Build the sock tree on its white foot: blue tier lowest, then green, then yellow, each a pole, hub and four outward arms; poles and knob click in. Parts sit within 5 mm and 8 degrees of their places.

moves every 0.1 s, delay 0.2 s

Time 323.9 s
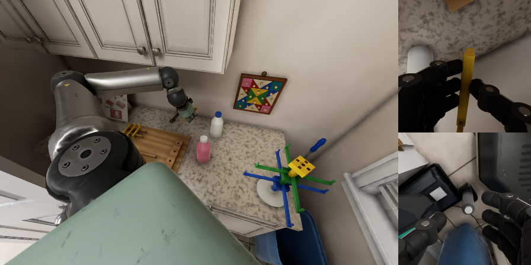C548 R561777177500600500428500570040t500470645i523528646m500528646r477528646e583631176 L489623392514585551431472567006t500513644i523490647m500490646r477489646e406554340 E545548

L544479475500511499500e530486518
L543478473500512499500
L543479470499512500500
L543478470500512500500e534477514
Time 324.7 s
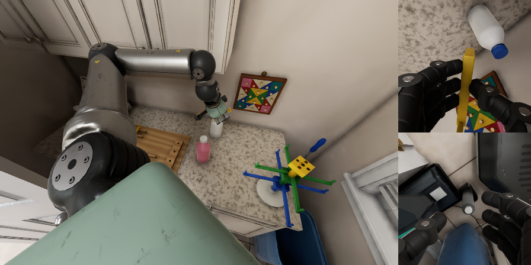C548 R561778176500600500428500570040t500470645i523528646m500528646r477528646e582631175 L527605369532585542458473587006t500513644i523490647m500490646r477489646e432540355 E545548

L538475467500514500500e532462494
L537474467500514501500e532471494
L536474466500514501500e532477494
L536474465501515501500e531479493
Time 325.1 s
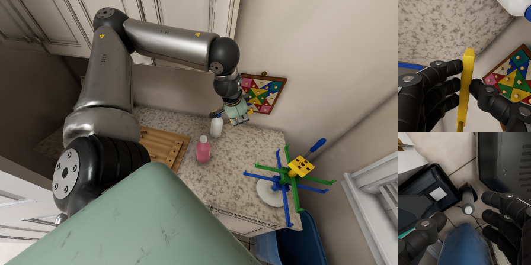C548 R561778177500600500428499570040t500470645i523528646m500528646r477528646e582632176 L544595356539585536476472593006t500513644i523490647m500490646r477489646e447523354 E545548

L534474466501515501500e529480492
L534472465502515501500
L533471464502515501500
L533472464501516503500
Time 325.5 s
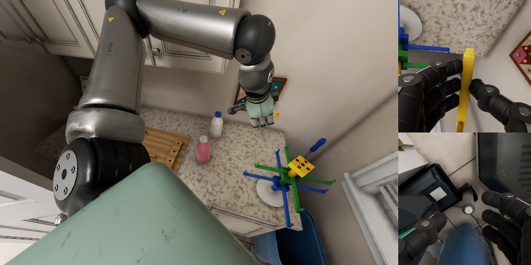C548 R561778176500600500428499570040t500470645i523528646m500528646r477528646e582631176 L560584341544585528498470595006t500513644i523490647m500490646r477489646e460512351 E545548

L533472466501517505500e531481483
L533470466501518505500e532479479
L532469466502519505500e531480477
L530469466503518504500
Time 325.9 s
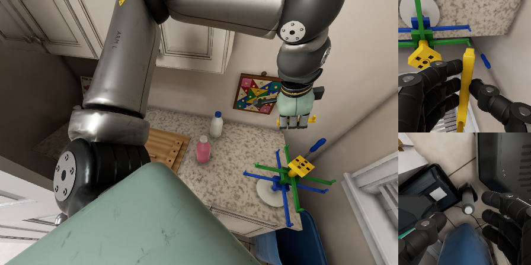C548 R561778177500600500428499570040t500470645i523528646m500528646r477528646e582631176 L575572326545588519523469592006t500513644i523490647m500490646r477489646e474504345 E545548

L528470468504518503500
L528471469505518501500
L526476471506517500500
L523487474505516502500
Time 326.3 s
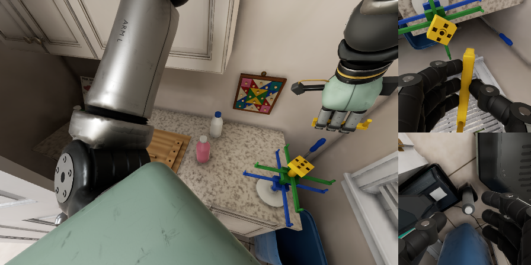C548 R561778177500600500428499570040t500470645i523528646m500528646r477528646e582632176 L587561313543590511546467582006t500513644i523490647m500490646r477489646e487496334 E545548

L521502477503515505500
L519519480502514509500e533502477
L517534484501513514500e539508474
L513545488499511519500e546516470
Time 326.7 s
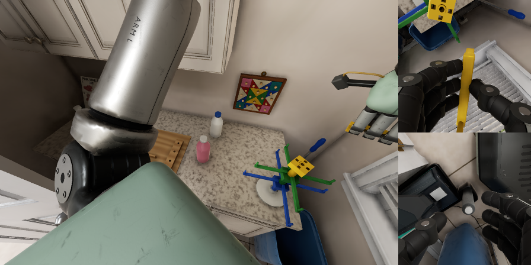C548 R561778177500600500428499570040t500470645i523528646m500528646r477528646e582632176 L599557300540592506569466564006t500513644i523490647m500490646r477489646e499492324 E545548

L509551491498508521500e550522466
L506553494497505520500
L503553496497504518500t500476488m500514494
L500550498499502513500
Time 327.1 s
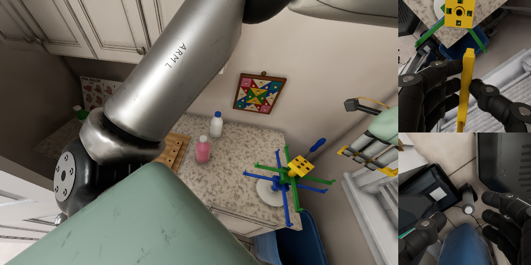C548 R561778177499600500428499570040t500470645i523528646m500528646r477528646e582631176 L604574296516599501583486554006t500513644i523490647m500490646r477489646e518498311 E545548

L499543499500501508500
L498532500
L498518501
L497507500
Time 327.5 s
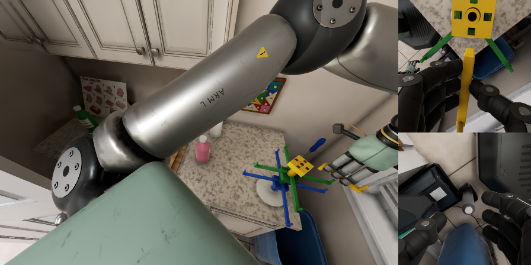C548 R560778177500600500428499570040t500470645i523528646m500528646r477528646e581631176 L605598294494600497586507550006t500513644i523490647m500490646r477489646e532511302 E545548

L497501500500500500500
hold
hold
hold
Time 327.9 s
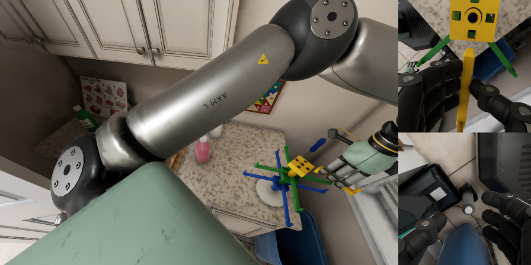C548 R561778177500600500428499570040t500470645i523528646m500528646r477528646e582631176 L605601294494600497586507550006t500513644i523490647m500490646r477489646e534514303 E545548

hold
L497500501
L496500501
hold
hold
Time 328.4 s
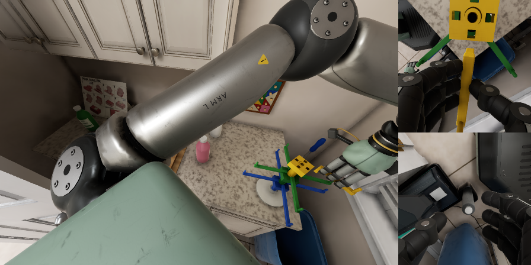C548 R560778177500600500428499570040t500470645i523528646m500528646r477528646e582631176 L605601295494600498586507550006t500513644i523490647m500490646r477489646e534514303 E545548

L498499500
hold
L498499501
L497499503499499500500
L496500504
L496500505499499500500
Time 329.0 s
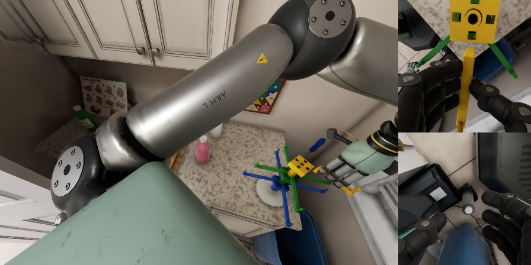C548 R560778177500600500428499570040t500470645i523528646m500528646r477528646e582631176 L605601295494600498586507550006t500513644i523490647m500490646r477489646e533514303 E545548

L496501505499499500500
L496501504
L495501504500499500500
L495501505499498500500
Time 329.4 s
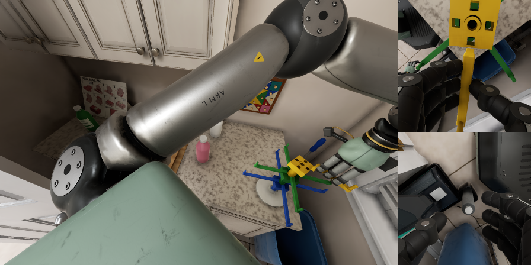C548 R561778177500600500428499570040t500470645i523528646m500528646r477528646e582631176 L604602297494600496585508552006t500513644i523490647m500490646r477489646e533514306 E545548

L496501504
L497502503
L497503502500499500500
L497504501
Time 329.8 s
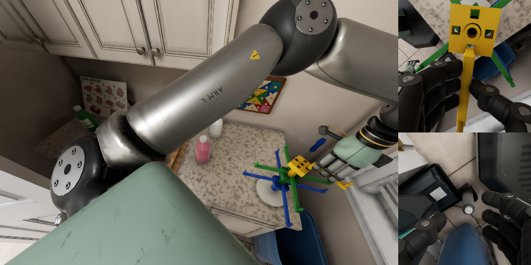C548 R561778177500600500428499570040t500470645i523528646m500528646r477528646e582631176 L603602299494600495584508553006t500513644i523490647m500490646r477489646e532515308 E545548

L498505500500500500500
L498505500
L498504500
L498504500
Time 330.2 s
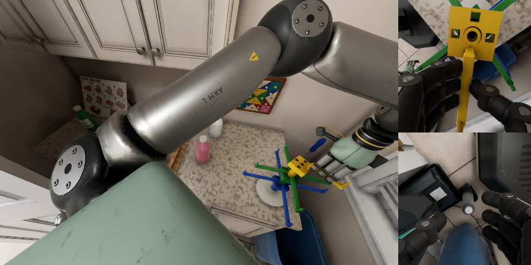C548 R561778177500600500428499570040t500470645i523528646m500528646r477528646e582631176 L603605299493600494584509554006t500513644i523490647m500490646r477489646e532516309 E545548

L498505500
L498505500
L498504500
L498504500
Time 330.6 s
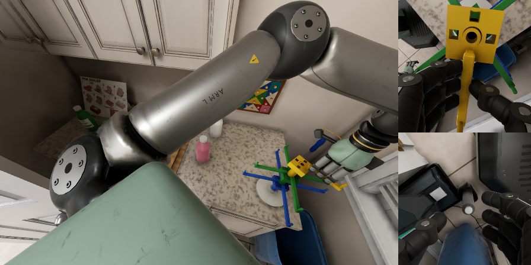C548 R560778177500600500428499570040t500470645i523528646m500528646r477528646e582631176 L603607299493600494584509554006t500513644i523490647m500490646r477489646e532517309 E545548

L498504500
L498504500
hold
L498499500
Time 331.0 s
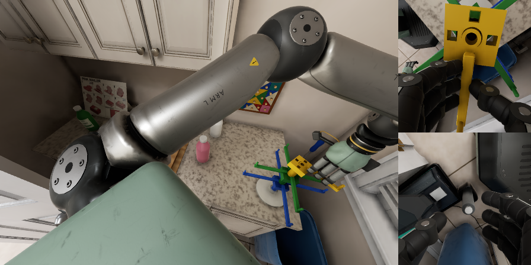C548 R560778177500600500428499570040t500470645i523528646m500528646r477528646e582631176 L603609299493600494584509554006t500513644i523490647m500490646r477489646e533518310 E545548

hold
hold
hold
hold
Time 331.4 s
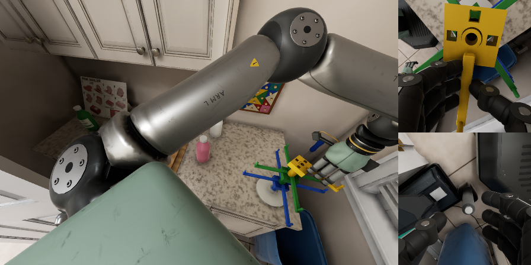C548 R560778177500600500428499570040t500470645i523528646m500528646r477528646e582631176 L603609299493600495584509554006t500513644i523490646m500490646r477489646e533519310 E545548

hold
Lt500481491i500511495m500511495r500512495
Lt500493497i500504498m500504498r500505498
Lt500501500i500499500m500499500r500499500
hold
Li500499500m500499500r500499500
Lt500500499i500499500m500499500r500499500
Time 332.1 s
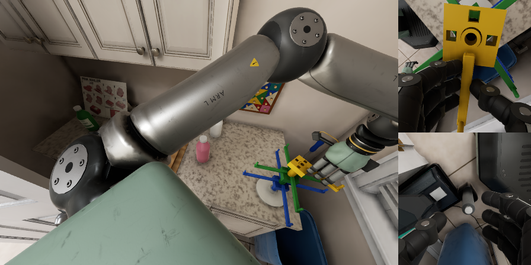C548 R561778177500600500428499570040t500470645i523528646m500528646r477528646e582631176 L603609299493600495584509554008t500514644i523490647m500489646r477489646e533519310 E545548

Lt500502500i500497500m500497500r500498500
Lt500506500i500492500m500494500r500493500
Lt500507500i500491500m500494500r500494500
L497499500t500504500i500494500r500496500
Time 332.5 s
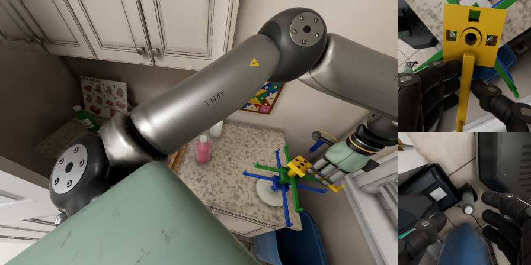C548 R561778177500600500428499570040t500470645i523528646m500528646r477528646e582631176 L603609299493600495584509554012t500516644i523488647m500487647r477486647e533519310 E545548

Lt500501500i500498500
hold
hold
L498492500
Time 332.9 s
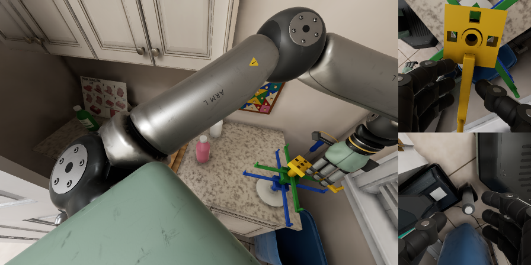C548 R561778177500600500428499570040t500470645i523528646m500528646r477528646e582631176 L603609299493600495584508554022t500521645i523480647m500481647r477481647e533519310 E545548

L497485500
L493481503500499500500
L486482506500497500500
L473486512500494500500
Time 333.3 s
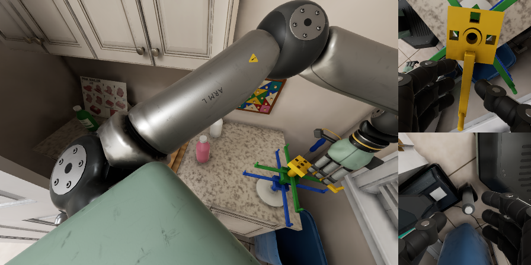C548 R560778177500600500428499570040t500470645i523528646m500528646r477528646e582631176 L603606299493600495584508554022t500521644i523481647m500481647r477481647e532517309 E545548

L460491519500491500500
L453496523500490500500
L451497525500490501500e461489535
L451498524500489501500e459486528
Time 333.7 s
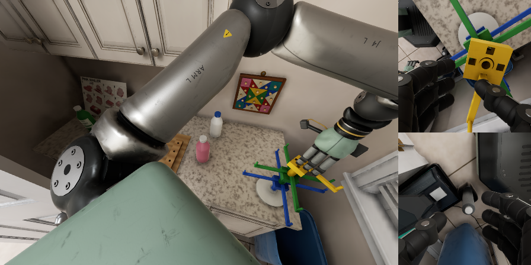C548 R560778177500600500428499570040t500470645i523528646m500528646r477528646e581631176 L590600306494600494578508562022t500521644i523481647m500481647r477481647e522512320 E545548

L451498522500489501500e458491528
L453498520500490501500e460497527
L458498519500491501500e464499522
L469499515500493501500
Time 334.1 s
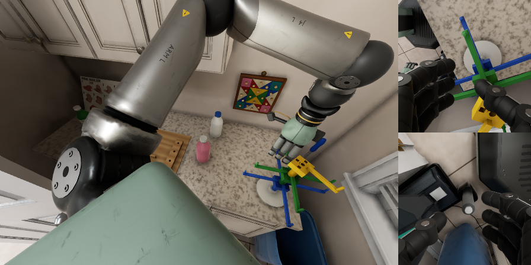C548 R561777177500600500428499570040t500470645i523528646m500528646r477528646e582631176 L569600316495600494567508574022t500521644i523481647m500481647r477481647e504507334 E545548

L480500510500495500500
L491500504
hold
hold
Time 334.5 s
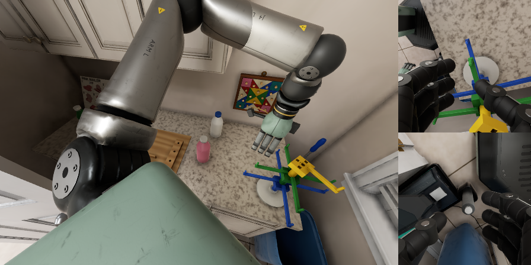C548 R561777176500600500428500570040t500470645i523528646m500528646r477528646e582631175 L558600321495600493559508580022t500521644i523481647m500481647r477481647e491507342 E545548

L499499499
hold
B498504498
B491514492
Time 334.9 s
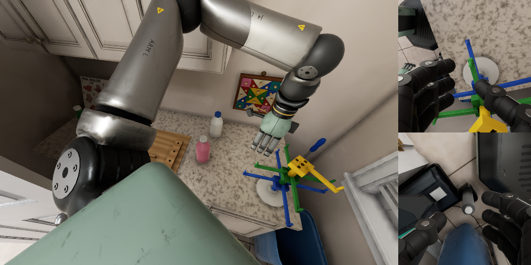C548 R561778177500600500428499570040t500470645i523528646m500528646r477528646e582631176 L558600321495600493559508580022t500521644i523481647m500481647r477481647e490507342 E545548

L497499500500500500500 B483527483
B477538477
B474543474
B474542475
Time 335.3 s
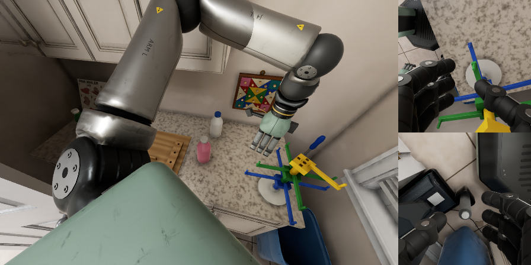C548 R559778177499600500428499570040t500470645i523528646m500528646r477528646e582631176 L556600322494600493559509580022t500521644i523481647m500481647r477481647e488507342 E545548

B478535479
B486522487
hold
hold
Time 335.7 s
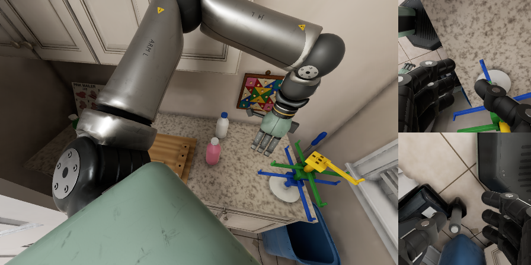C548 R563777176500600500428500570040t500470645i523528646m500528646r477528646e587631175 L559599322495600493559508580022t500521644i523481647m500481647r477481647e495507341 E545548

hold
hold
hold
hold
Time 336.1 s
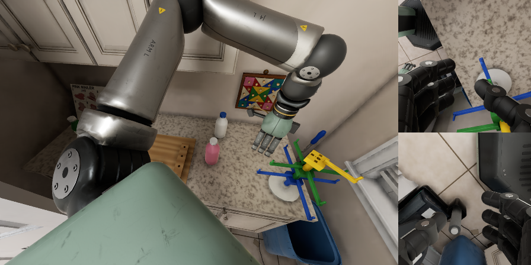C548 R560778177499600500428499570040t500470645i523528646m500528646r477528646e580631176 L558600322494600493559509580022t500521644i523481647m500481647r477481647e489507342 E545548

hold
hold
hold
hold
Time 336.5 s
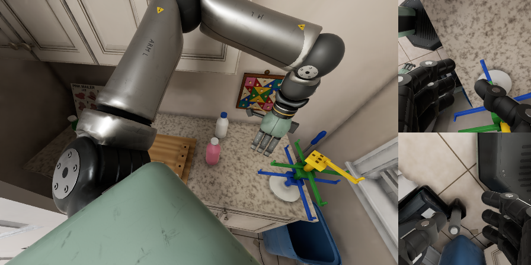C548 R561777176500600500428500570040t500470645i523528646m500528646r477528646e583631175 L558599321495600493559508580022t500521644i523481647m500481647r477481647e492507342 E545548

L498493499
L494486500
R498499499 L486486502500498500500
L478491504500497500500
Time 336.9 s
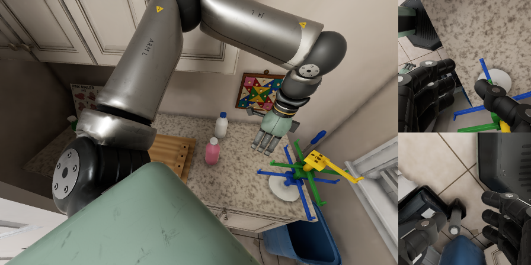C548 R561778177499600500428499570040t500470645i523528646m500528646r477528646e581631176 L558598321495600493559509580022t500521644i523481647m500481647r477481647e490506342 E545548

L468502507500496500500
L461514510500494499500
L457522511501493499500
L455527510501494499500e463515515
